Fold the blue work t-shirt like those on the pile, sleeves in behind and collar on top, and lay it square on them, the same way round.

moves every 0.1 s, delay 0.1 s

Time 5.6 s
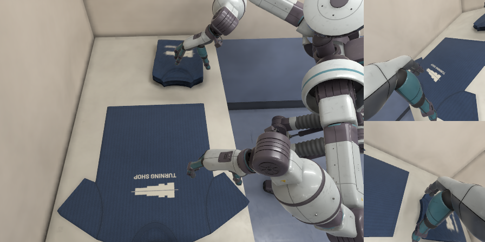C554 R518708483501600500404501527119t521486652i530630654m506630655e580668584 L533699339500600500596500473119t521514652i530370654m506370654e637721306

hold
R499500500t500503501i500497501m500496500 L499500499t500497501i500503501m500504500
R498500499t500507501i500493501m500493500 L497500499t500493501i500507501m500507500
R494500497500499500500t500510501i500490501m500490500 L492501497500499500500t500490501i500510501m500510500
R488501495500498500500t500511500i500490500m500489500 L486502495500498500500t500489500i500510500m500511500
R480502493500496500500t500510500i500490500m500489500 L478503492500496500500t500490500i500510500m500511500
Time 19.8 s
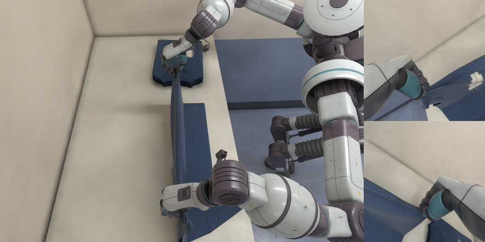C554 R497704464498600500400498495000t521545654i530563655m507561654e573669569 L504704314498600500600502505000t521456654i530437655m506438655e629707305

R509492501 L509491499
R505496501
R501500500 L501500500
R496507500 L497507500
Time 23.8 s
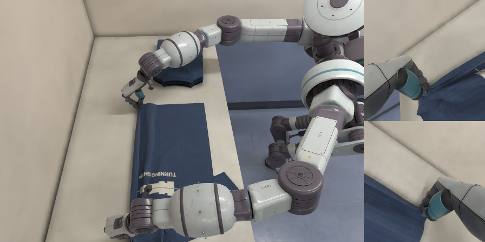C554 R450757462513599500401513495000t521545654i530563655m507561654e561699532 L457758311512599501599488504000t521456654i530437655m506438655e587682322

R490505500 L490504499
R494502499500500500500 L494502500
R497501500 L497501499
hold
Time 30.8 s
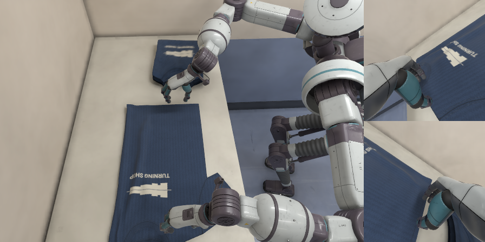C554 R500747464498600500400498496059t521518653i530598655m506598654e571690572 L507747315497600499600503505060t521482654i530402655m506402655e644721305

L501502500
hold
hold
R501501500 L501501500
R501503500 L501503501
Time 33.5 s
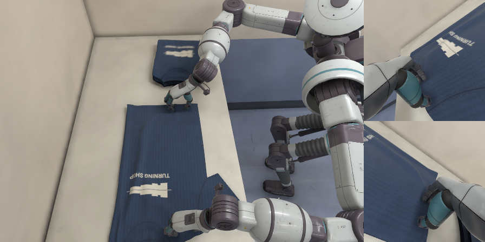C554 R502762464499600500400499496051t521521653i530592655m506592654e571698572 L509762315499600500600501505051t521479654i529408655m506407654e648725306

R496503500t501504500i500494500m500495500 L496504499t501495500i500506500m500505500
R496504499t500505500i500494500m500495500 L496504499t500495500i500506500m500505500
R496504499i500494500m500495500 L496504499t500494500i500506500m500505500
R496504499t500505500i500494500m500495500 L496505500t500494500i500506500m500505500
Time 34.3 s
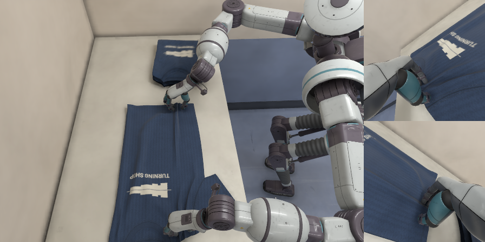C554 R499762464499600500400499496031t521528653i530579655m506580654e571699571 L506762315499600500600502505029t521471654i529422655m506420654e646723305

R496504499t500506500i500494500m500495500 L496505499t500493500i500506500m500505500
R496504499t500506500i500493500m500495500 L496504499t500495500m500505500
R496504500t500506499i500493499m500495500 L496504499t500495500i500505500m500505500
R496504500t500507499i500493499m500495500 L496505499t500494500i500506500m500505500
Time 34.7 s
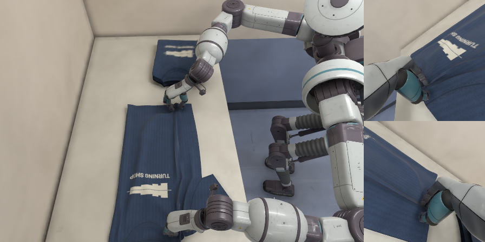C554 R498762463499600500400499496018t521534654i530571655m506573654e571699571 L504762315498600500600502505016t521464654i529429655m506426654e644723305

R496504500t500506500i500493499m500495500 L496504499t500494500i500506500m500505500
R496503499m500495500 L496504499t500494500i500506500m500505500
R496503499t500505500i500495500m500495500 L496505499t500493500i500506499m500505500
R496504500t501507499i500495499m500495500 L496505499t500493500m500505500
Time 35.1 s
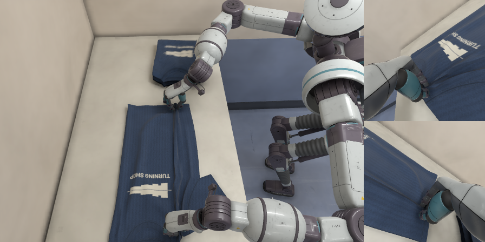C554 R496762463498600500400498496008t521538654i530565655m506568654e570699570 L503762315498600500600502505006t522460654i529435655m506431655e643722305

R496504500t501507499i500496499m500495500 L496505499t500497499m500505500
Rt501503500m500498500 Lm500506500
Rt501514496i499491497m500497498 L498505499t501483496i500509497m500504498
Rt503526491i499483493m501493496 Lt502471491i499516494m500506496
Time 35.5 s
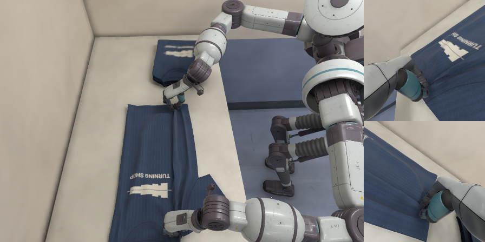C554 R495762463498600500400498496002t521540654i530563655m506563655e570699570 L502762315499600500600501505002t521460654i529437655m506437655e642721305

Rt504534487i498477490m501490495 Lt504462485i499522490m501508494
Rt504533487 Lt504462485i499523489m501510494
Ri495481491 Lt504463485
Rt505533487i497480491m501492496
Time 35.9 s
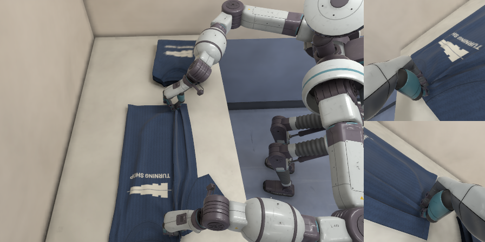C554 R495762463498600500400498496000t520543653i531560654m506560653e570699570 L502762315498600500600502505000t521457654i529437655m506437654e642721305

hold
Rm501491495
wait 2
R499502500 L498504499
R498501500 L498502499
R496497501e500494500 L496498498
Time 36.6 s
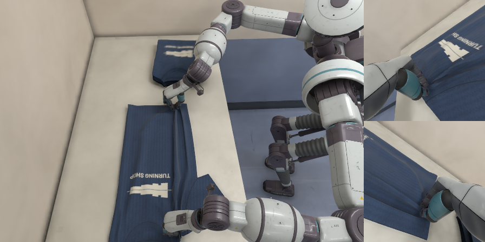C554 R495762463498600500400498496000t520544653i530560654m507561654e570699570 L502762315498600500600502505000t521457654i529437655m506437654e642721305

R494491501 L494492498
R491483501 L491485498
R489479501 L488479498
R486476500 L485476498
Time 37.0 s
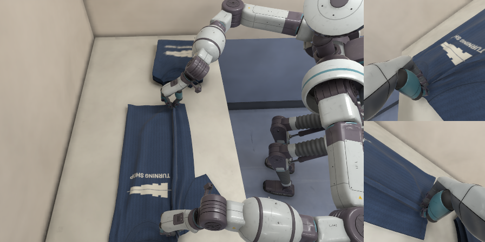C554 R492757464498600500400498496000t520544653i530560654m507561654e570696569 L499757315498600500600502505000t521457654i529437655m506437654e640719305

R484475500e497485493 L483475498
R481475500e497484492 L481475498
R479475500e498486493 L480476498
R479476500 L479477498
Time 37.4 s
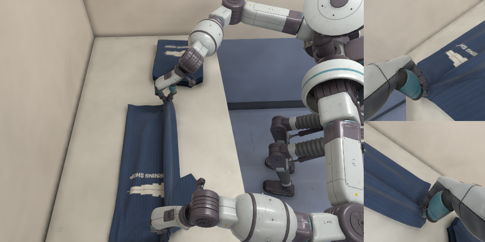C554 R485747463499600500400499496000t520544653i530560654m507561654e569691566 L492747314498600500600502505000t521457654i529437655m506437654e632712305

R478476500 L478477498
R478478499 L478477498
R477478500 L478477498
R477477500e497487487 L478477498
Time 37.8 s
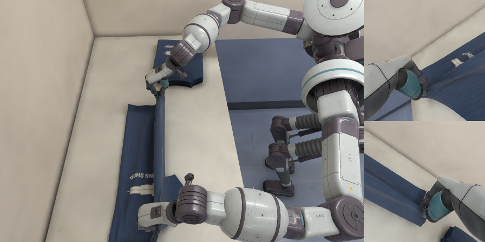C554 R475737463499600500400499495000t520544653i530560654m507561654e567686562 L482737313499600500600501505000t521457654i529437655m506437654e623703306

R478476499 L478477498
R478477499500500501500 L478477499
R478478499 L478477499
R478477500 L478477498
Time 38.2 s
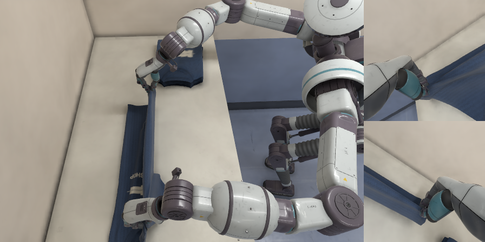C554 R466727463499600500400499495000t520544653i530560654m507561654e566682555 L473727313499600500600501505000t521457654i529437655m506437654e613692308

R478477500 L478478498
R478477499 L478477499
R478478498 L478477499
R479479500e498487479 L480479498e479483512
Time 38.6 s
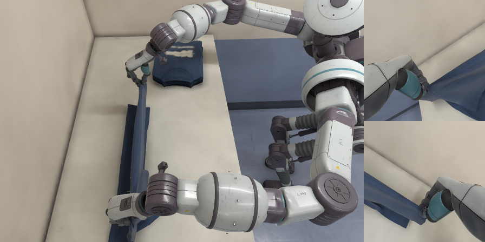C554 R456717462499600500400499495000t520544653i530560654m507561654e564678547 L463717312499600500600501505000t521457654i529437655m506437654e604681312

R482481500 L482482499
R486485500 L486486499
R490490499 L490489499
R494493500 L494494499
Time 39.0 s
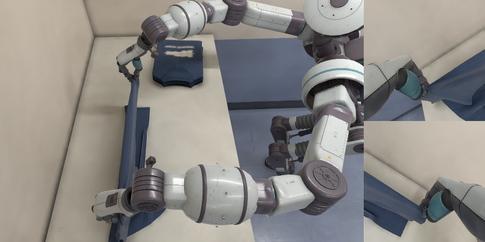C554 R450711462499600500400499495000t520544653i530560654m507561654e563674538 L457711312499600500600501505000t521457654i529437655m506437654e596674318

R497496500 L497497499
hold
L500499500
hold
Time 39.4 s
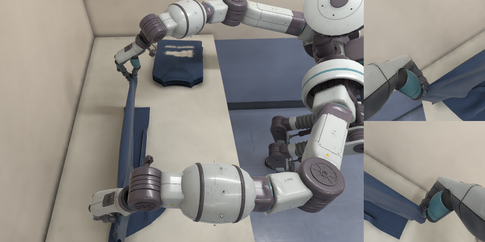C554 R448709462499600500400499495000t520544653i530560654m507561654e563673536 L455709312498600500600502505000t521457654i529437655m506437654e594672319

hold
hold
hold
hold
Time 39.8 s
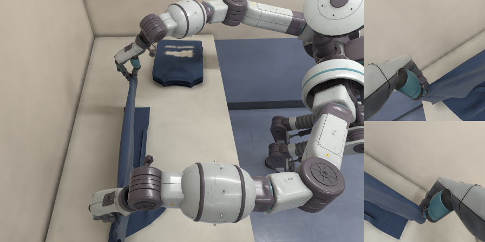C554 R448709462498600500400498495000t520544653i530560654m507561654e563673536 L455709312498600500600502505000t521457654i529437655m506437654e594672319

hold
hold
hold
hold
R499498500 L499499500
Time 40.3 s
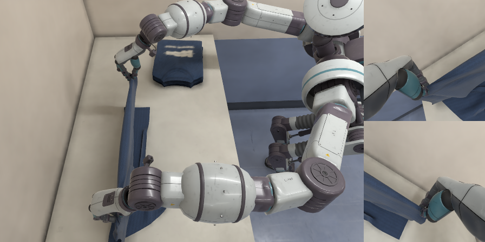C554 R448709462498600500400498495000t520544653i530560654m507561654e563673536 L455709312498600500600502505000t521457654i529437655m506437654e594672319

R497497500 L497497500
R495494500 L495494500
R493493500 L493492499
R492492500 L492492499
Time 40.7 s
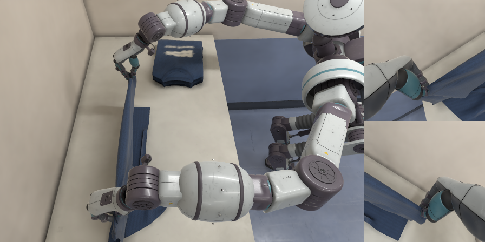C554 R447708462498600499400498495000t520544653i530560654m507561654e563673534 L454708312498600500600502505000t521457654i529437655m506437654e593671320

R494495500 L494495500
R500500500 L500501500
R506506500 L506506500
R511511501 L511510500
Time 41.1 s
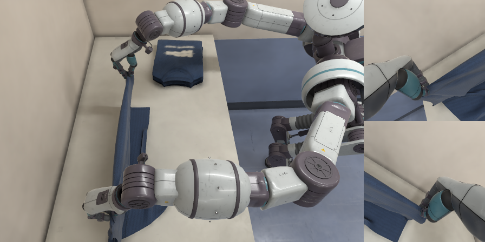C554 R445706462498600500400498495000t520544653i530560654m507561654e563672531 L452706312498600500600502505000t521457654i529437655m506437654e590670322

R513513501 L513513500
R514514501 L514514501
R513514501e502502517 L514515500
R514515501e502504517 L514515500
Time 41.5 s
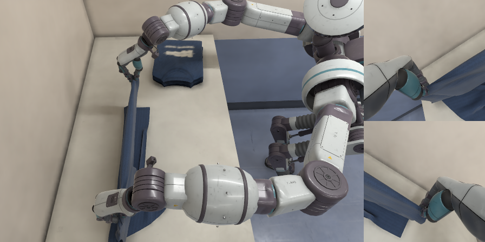C554 R450711462498600500400498495000t520544653i530560654m507561654e563675539 L457711312498600499600502505000t521457654i529437655m506437654e596674317

R514515501e502506516 L514515501
R514516502 L514515501
R514515501 L514515501
R515516501 L514516500
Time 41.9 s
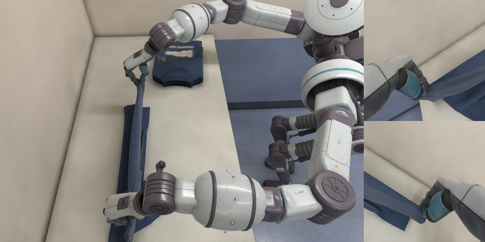C554 R456718463498600500400498495000t520544653i530560654m507561654e564677546 L463718312498600499600502505000t521457654i529437655m506437654e603680313

R514515501 L514516500
R514516501 L514516500
R514516501500500500500 L514516501
R514516501e502504511 L514516500500500501500
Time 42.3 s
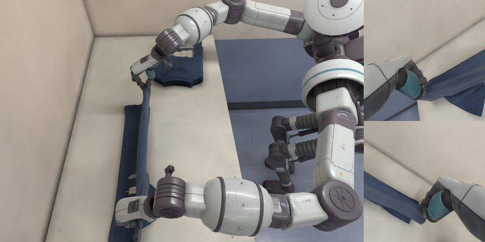C554 R463725463498600500400498495000t520544653i530560654m507561654e565681551 L469725312498600499600502505000t521457654i529437655m506437654e609687310

R514516501500500500500 L514516500
R513515500 L514515501
R513515501500500501500 L513515501
R513515501 L513515501500500501500
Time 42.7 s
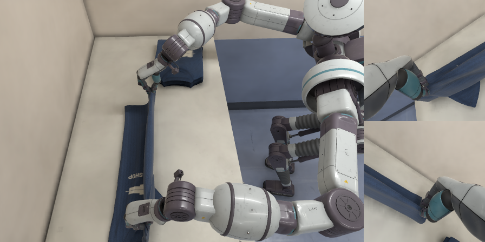C554 R468732463497600500400497496000t520544653i530560654m507561654e566683556 L475732313497600499600503505000t521457654i529437655m506437654e615694307

R513515501 L513515500
R513515501500499500500 L513515500
R513514501500500501500e503504510 L513514500500500501500
R513514501500500501500e503502509 L513514501
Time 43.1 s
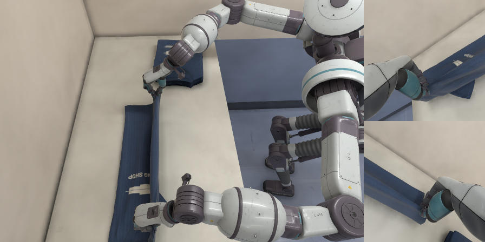C554 R474738463495600500400495495000t520544653i530560654m507561654e567687561 L481738313496600499600504505000t521457654i529437655m506437654e621701306

R514514501500500501500 L514514501500501501500
R515514501500500501500 L515514501500501502500
R516514501500500501500 L516514500
R515513501500500502500 L516513500501500501500
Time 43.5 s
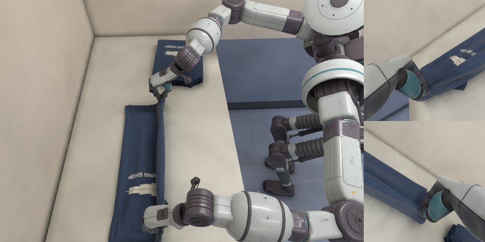C554 R480745464493600500400493496000t520544653i530560654m507561654e568689565 L487744313493600499600507505000t521457654i529437655m506437654e628709305

R515513501 L515513500500500501500
R515513501500500501500 L514513501500500502500
R514513501500500501500 L514513501
R514513501500500501500e503504507 L514512501500500502500e517512500
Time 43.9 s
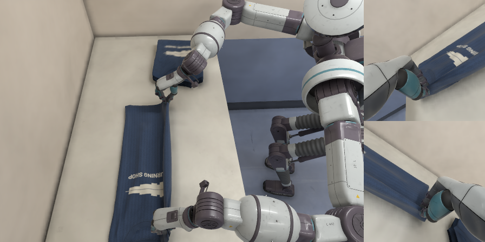C554 R486750464490600499401490496000t520544653i530560654m507561654e570692569 L493750313491600499599510505000t521457654i529437655m506437654e636717305

R513511501500500501500 L513511501
R512510501500499502500 L513512500500500501500
R511511501 L511511500500500501500
R510512501500500501500 L509511500500500501500
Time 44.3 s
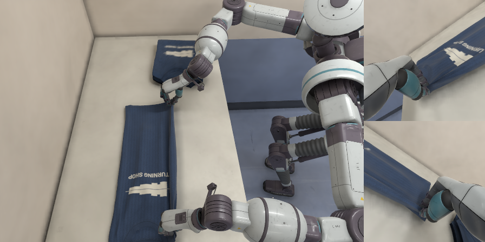C554 R491755464488599499401488495000t520544653i530560654m507561654e571695572 L499755314488599499599512505000t521457654i529437655m506437654e643722305

R508511500 L508510500500500502500
R506509500500500501500 L507509500
R504506500 L505507500
R503504501 L502505500
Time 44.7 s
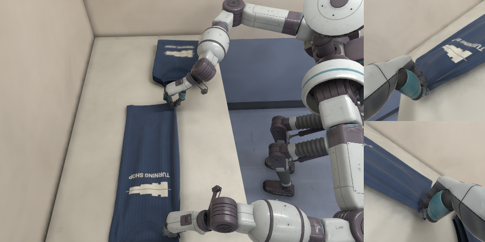C554 R494759464487599499401487495000t520544653i530560654m507561654e572698573 L501758314486599499599514505000t521457654i529437655m506437654e647727306

hold
L500501500
R500501500
hold
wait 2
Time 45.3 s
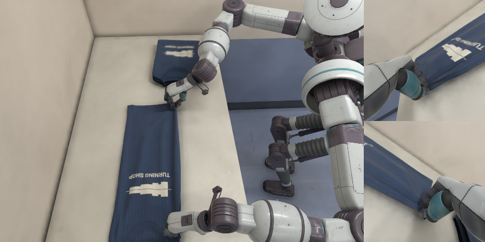C554 R495760464486599499401486495000t520544653i530560654m507561654e572699573 L502760314486599499599514505000t521457654i529437655m506437654e648727306

R501500500m500492495e499495498 L501500500t504465486i499523490
R502500500500500499500t504519493i499495498m499503499e500495501 L503500500500500499500t502479492i500510496m500499498
R503499501500500498500t502492500i500519502m499522502 L503500500500500498500t500506499i500484501m499482501
R503500501501500498500t501472501i500537501m500537502 L503500500500500498500t499525499i500464500m500469501
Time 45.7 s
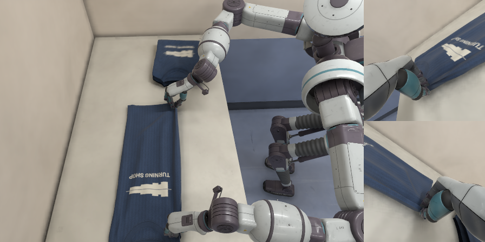C554 R496760464487599499401487495000t520545653i530563655m506563653e572698573 L503760314487599499599513505001t522457654i530438655m506434654e648727306

R502499501501500498500t501466501i500537499m501531501 L502499500500500498500t500531499i500464499m500473500
R503499500500500498500t500476500i500525498m501516499 L503499500500500498500t500525499i500477498m500483499
R503499500500500498500t500492499i500509499m500508499 L503499500500500498500t500510499i500490499m500490499
R503499500500500498500 L503499501501500498500t500501500i500497500m500494500
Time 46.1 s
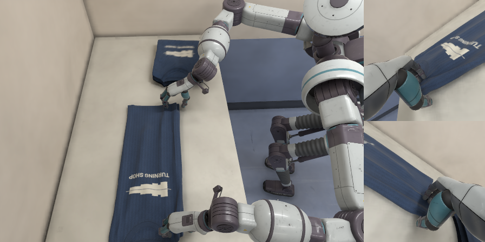C554 R497759465490599500401490495062t521516654i530599655m506597655e572697574 L504760314490599499599510505059t521484653i530402655m506406654e648727306

R503499500500500498500t500501500 L503498501501500498500
R503499500500500498500i500499500m500501500 L503498500500500498500
R503498500500500498500 L503498500500500498500
R503497500500500498500 L503498500500500498500
